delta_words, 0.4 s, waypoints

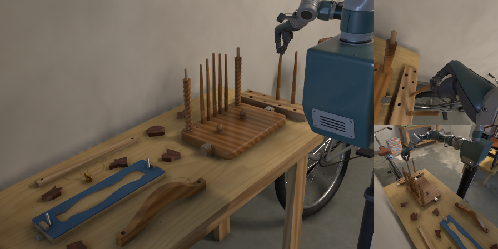R 344 514 1596, -4 99 10, -42 -11 90, 0, tips 14 38 124, 23 51 126, 6 55 125, -10 40 59, -21 40 54. Base. Camera 1558, -2 46 89, 100 5 0

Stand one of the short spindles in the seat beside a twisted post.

R up 5 open 1t502509497i500500499m500496498r500500499l501498499 B500500500
